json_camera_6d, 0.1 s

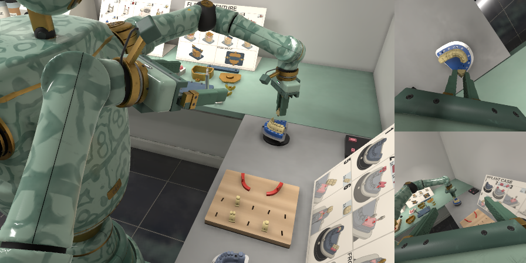R -3 -88 551, 70 -13 70, 66 49 -57, 110. L 286 -72 1095, 2 84 55, -24 -53 81, 15. Base. Camera 1533, 0 -82 -58
{"right": {"position": [-0.003, -0.088, 0.551], "rotation": [0.263, -0.862, -0.432, 0.660, 0.488, -0.572], "gripper": 0.110}, "left": {"position": [0.286, -0.072, 1.095], "rotation": [-0.972, 0.143, -0.187, -0.235, -0.531, 0.814], "gripper": 0.015}, "base": [0.000, 0.000, 0.000]}

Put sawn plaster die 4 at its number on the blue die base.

{"right": {"position": [-0.003, -0.088, 0.551], "rotation": [0.263, -0.863, -0.433, 0.660, 0.487, -0.571], "gripper": 0.110}, "left": {"position": [0.286, -0.064, 1.105], "rotation": [-0.974, 0.144, -0.177, -0.227, -0.539, 0.811], "gripper": 0.000}, "base": [0.000, 0.000, 0.000]}
